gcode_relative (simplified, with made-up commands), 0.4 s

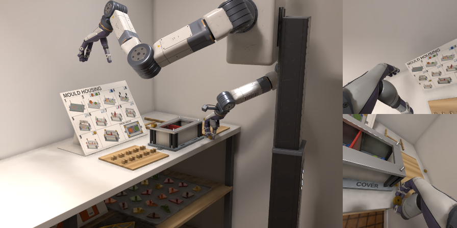R 295 -323 17, 0 -1 -100, 72 -69 1, 20, tips 15 28 124, 24 64 125, 6 63 125, -10 40 63, -21 39 57. L 671 100 427, 0 0 -100, -100 5 0, 96, tips 15 12 123, 21 -106 124, 4 -106 125, -13 -107 122, -28 -104 102. Base. Camera -283 1721 666, 35 -90 -25, -93 -36 0

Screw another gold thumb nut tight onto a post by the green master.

T1 G91 G1 X0.0 Y-0.3 Z47.8 A0.0 B0.0 C0.0 S5.4
T1 M100 (ring) 0.1 -0.1 -3.7
T1 M100 (little) -0.5 0.1 -2.7
